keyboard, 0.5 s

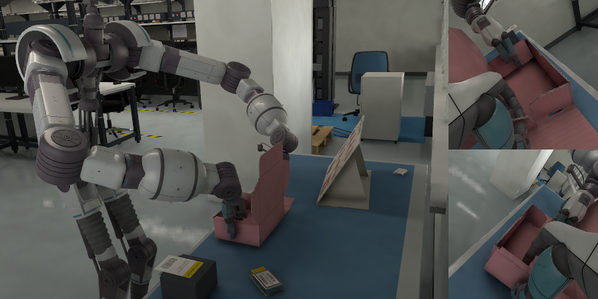R -1 668 1231, 1 100 0, 35 -1 94, 23, tips 22 28 153, 23 85 154, 8 57 89. L 132 678 1416, 0 100 0, 43 0 90, 0, tips 23 -45 133, 28 -65 135, 9 -55 80. Base. Camera 714, -2 30 95, 100 6 0

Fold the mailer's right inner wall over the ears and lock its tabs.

R> d1 r7 w4 k4 j2 z11 thumb -1 -7 0 index -2 11 0 middle 0 -1 1
